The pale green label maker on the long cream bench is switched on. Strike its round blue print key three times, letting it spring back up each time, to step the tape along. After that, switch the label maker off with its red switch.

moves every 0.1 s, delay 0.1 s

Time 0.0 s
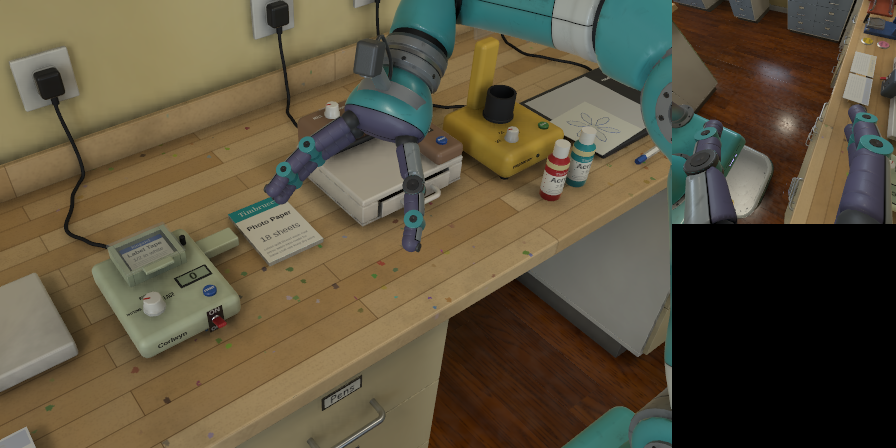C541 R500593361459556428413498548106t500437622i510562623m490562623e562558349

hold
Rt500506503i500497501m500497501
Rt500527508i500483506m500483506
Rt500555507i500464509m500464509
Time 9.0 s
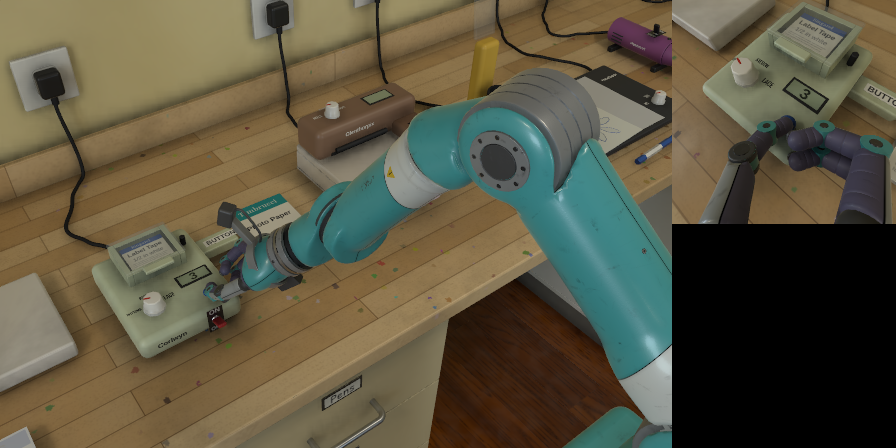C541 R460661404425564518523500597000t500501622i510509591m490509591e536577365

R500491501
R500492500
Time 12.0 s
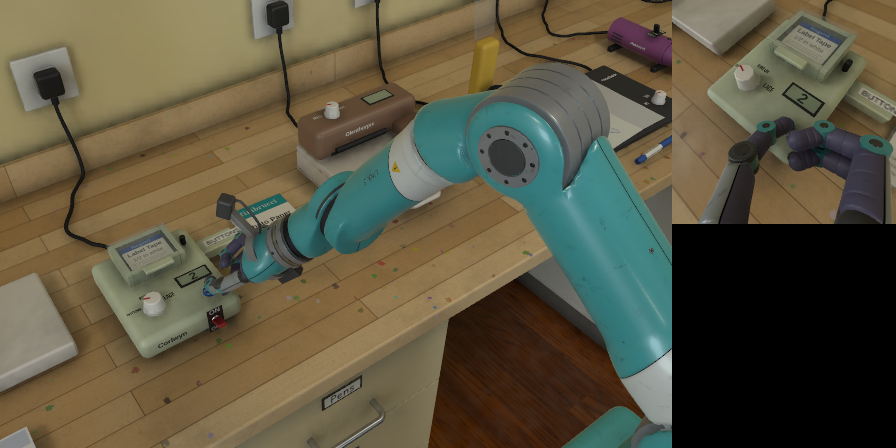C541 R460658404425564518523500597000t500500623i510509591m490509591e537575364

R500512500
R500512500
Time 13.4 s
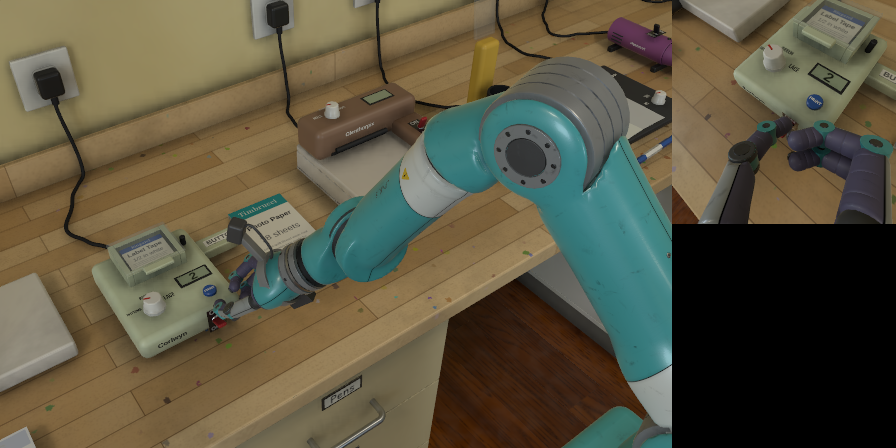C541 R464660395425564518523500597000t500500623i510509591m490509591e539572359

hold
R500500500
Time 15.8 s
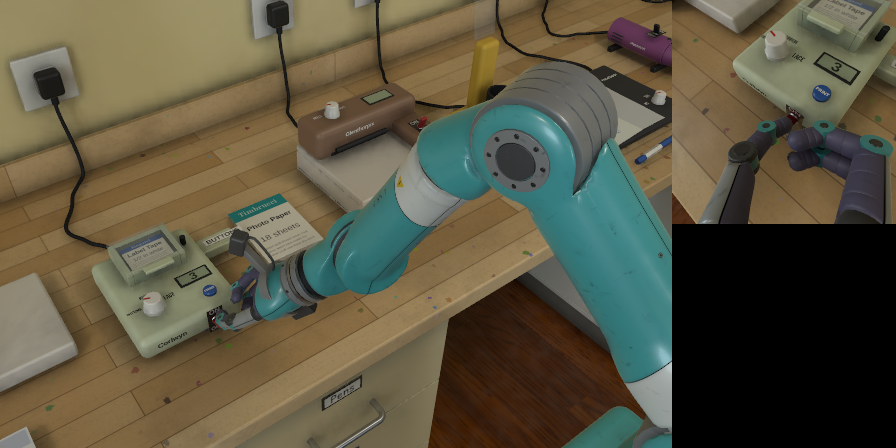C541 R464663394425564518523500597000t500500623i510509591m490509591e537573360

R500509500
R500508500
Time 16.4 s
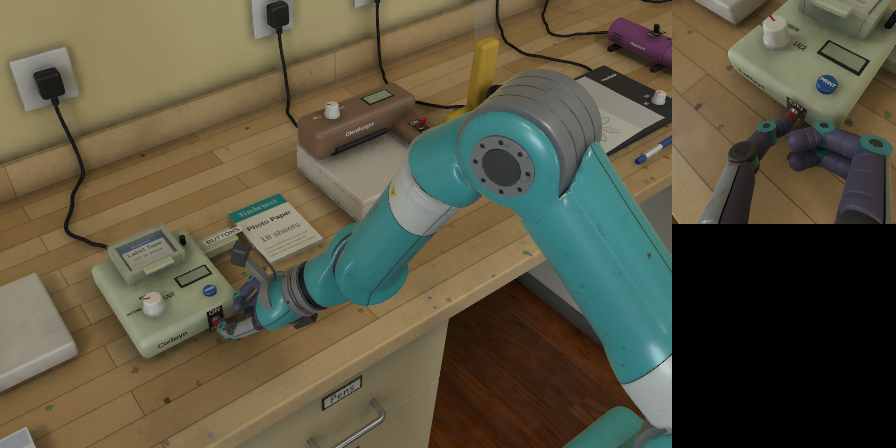C541 R464666394425564518523500597000t500501622i510509591m490509591e535575362

R504487499
R510475497
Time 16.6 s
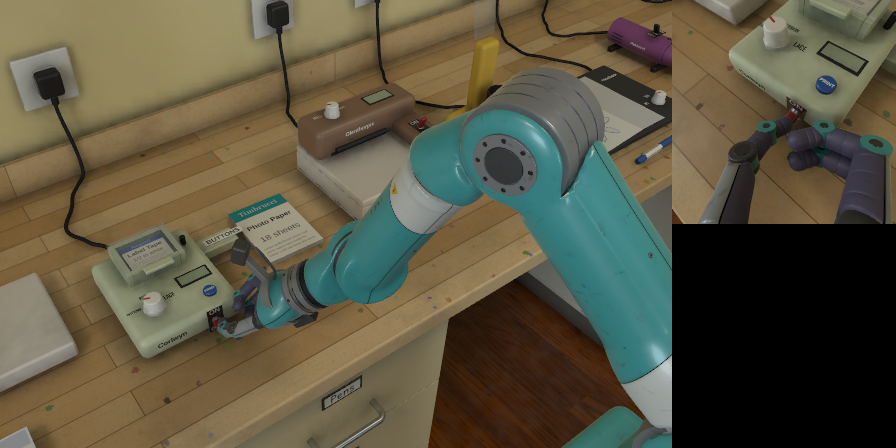C541 R464665394425564518523500597000t500500622i510509591m490509591e536575361

R516467495
R520464494
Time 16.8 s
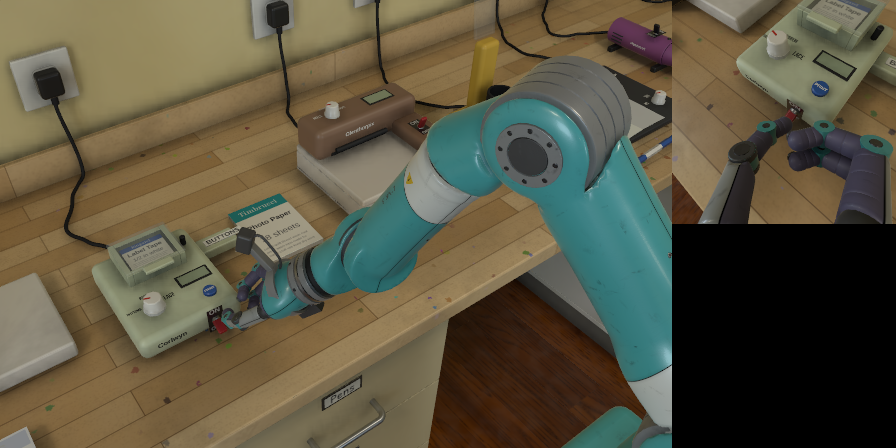C541 R467659393425564518523500597000t500500623i510509591m490509591e539571359

R523465495
R523468496
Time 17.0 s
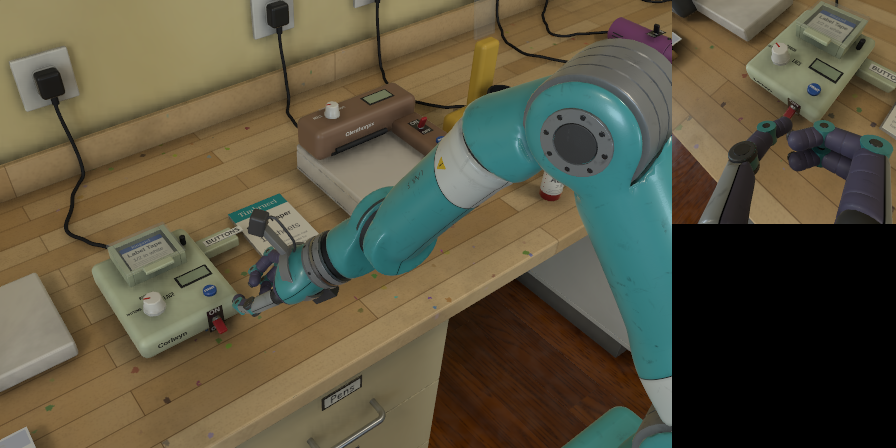C541 R472651391425564518523500597000t500500623i510509591m490509591e545566355

R522473496
R517480497
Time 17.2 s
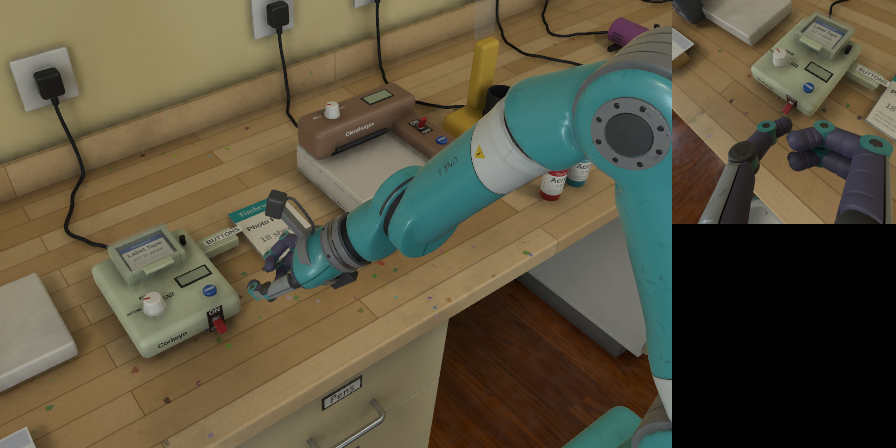C541 R477644391425564518523500597000t500500623i510509591m490509591e552562351

R511487498
R505494499
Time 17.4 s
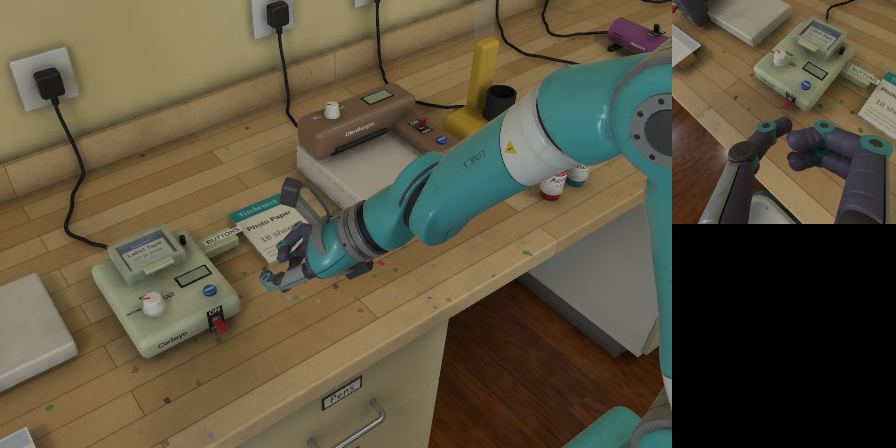C541 R480640390425564518523500597000t500500623i510509591m490509591e557559348

hold
R500500500
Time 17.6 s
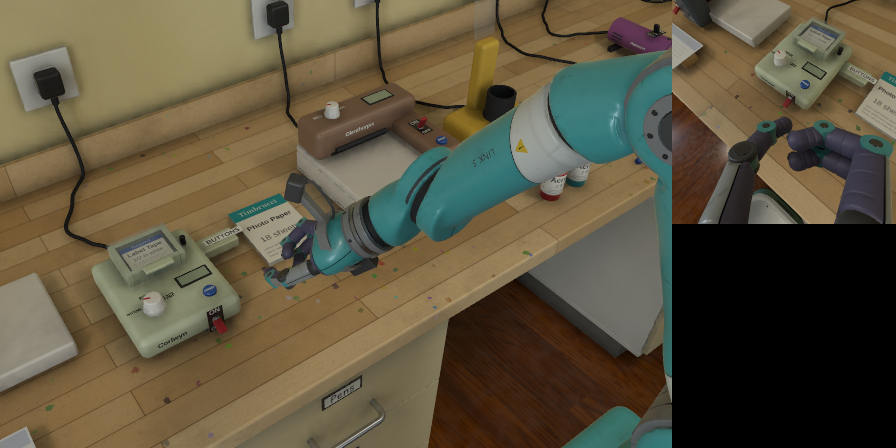C541 R481640390425564518523500597000t500500623i510509591m490509591e558558347

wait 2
Rt500491503i500503509m500503509
Rt500470506i500517526m500517526
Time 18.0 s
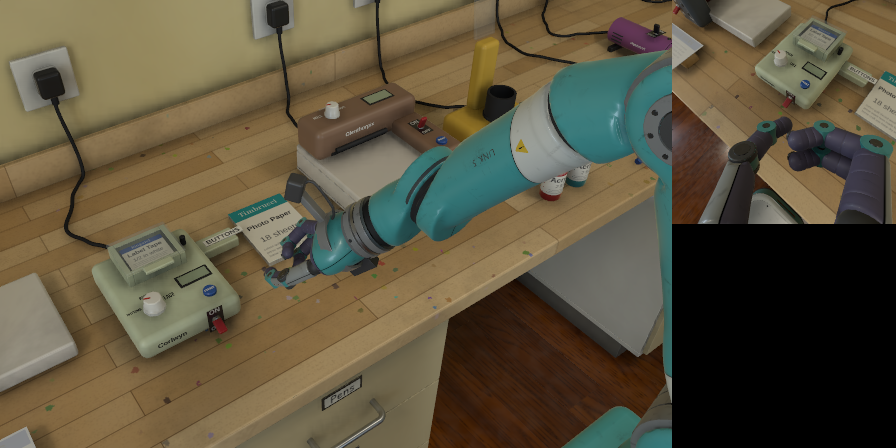C541 R481640390425564518523500597000t500500623i510509591m490509591e558558347

Rt500452504i500539532m500539532
Rt500451499i500548523m500548523
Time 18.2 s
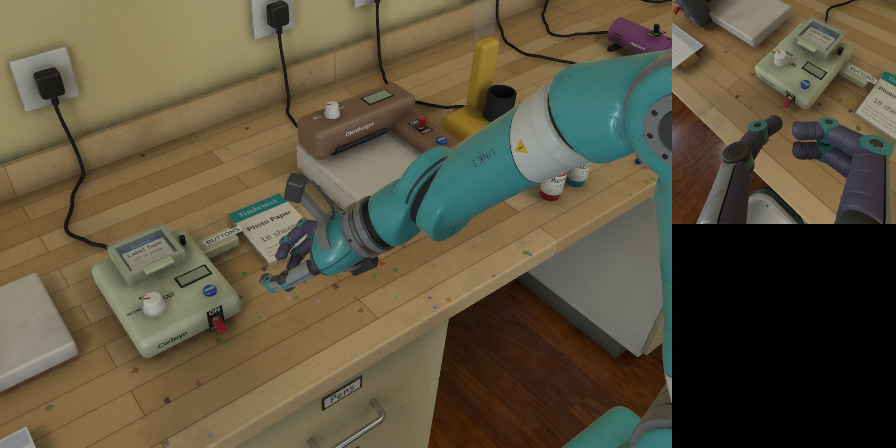C541 R481640390425564518523500597018t500484627i510517608m490517608e558558347

Rt500460494i500536509m500536509
hold
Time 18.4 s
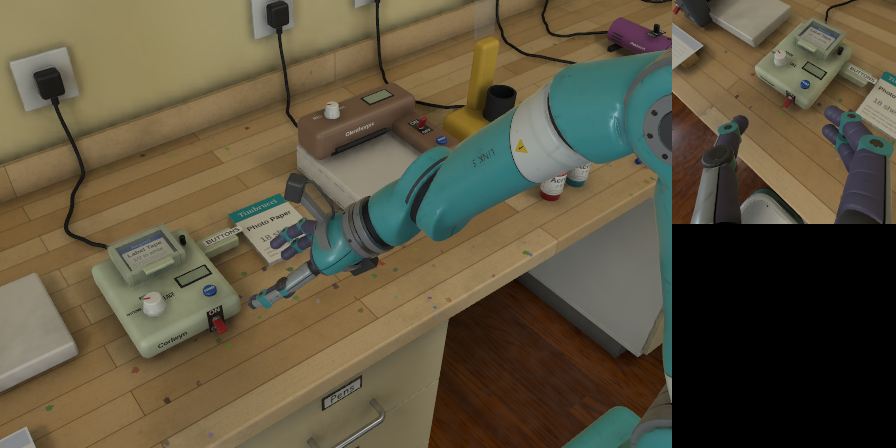C541 R481640390425564518523500597082t500453628i510550625m490550625e558558347

Rt500489496i500508499m500508499
Ri500504499m500504499
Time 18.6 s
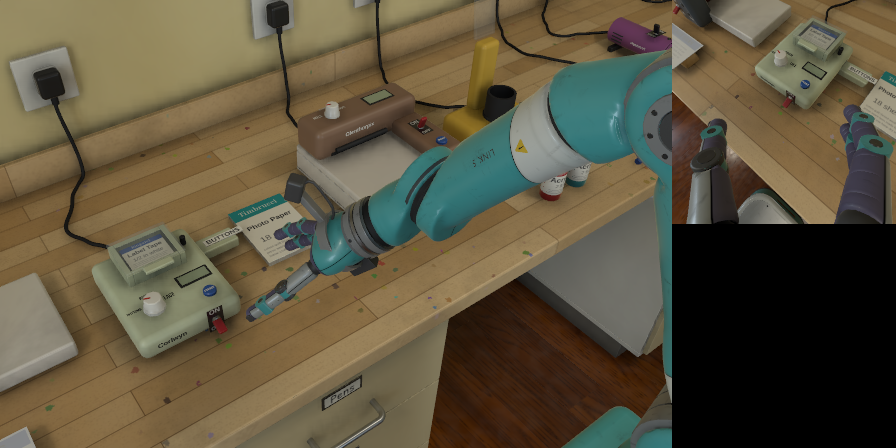C541 R481640390425564518523500597106t500438624i510559624m490559624e558558347

hold
hold
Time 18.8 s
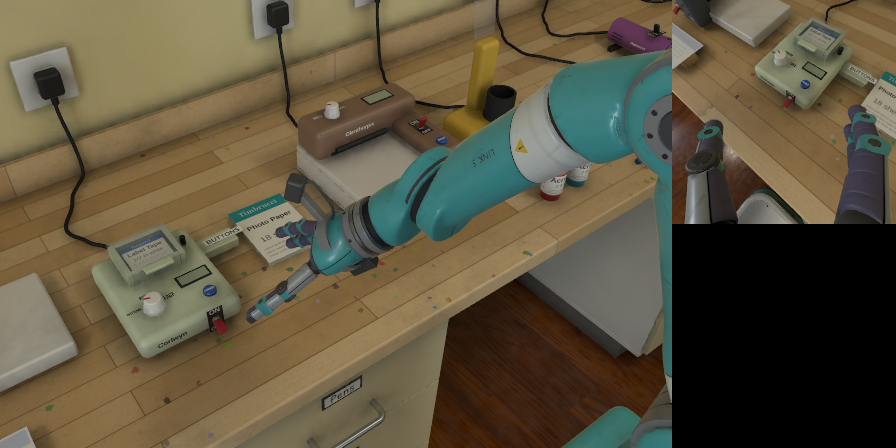C541 R481640390425564518523500597106t500437623i510562624m490562624e558558347

hold
hold
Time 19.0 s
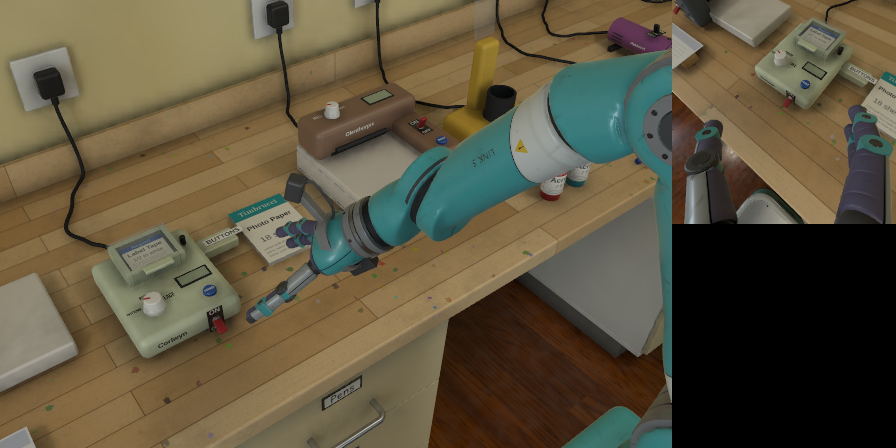C541 R481640390425564518523500597106t500437622i510562623m490562623e558558347

hold
hold
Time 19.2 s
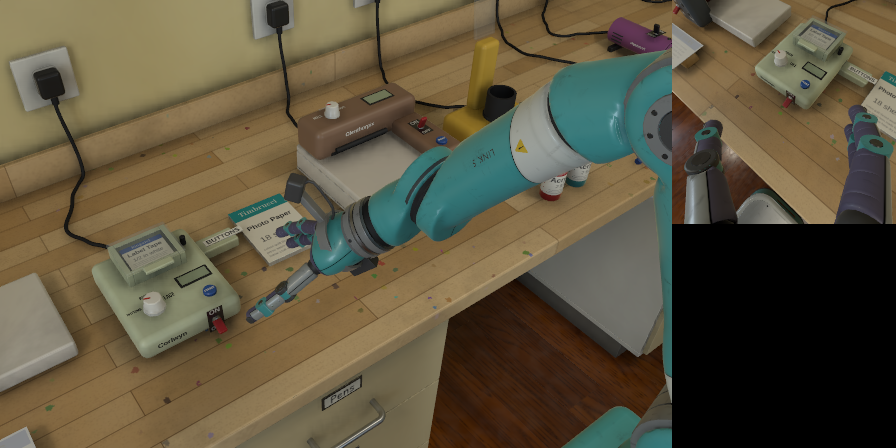C541 R481640390425564518523500597106t500436622i510562623m490562623e558558347

hold
hold
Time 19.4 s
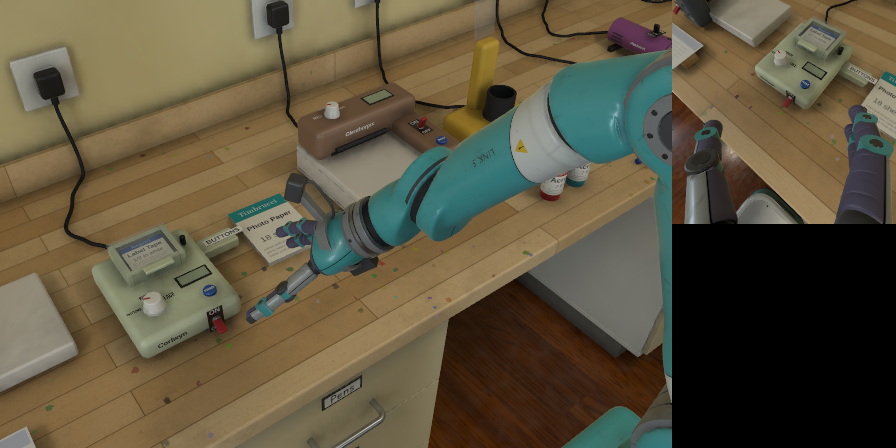C541 R481640390425564518523500597106t500436622i510562623m490562623e558558347

done
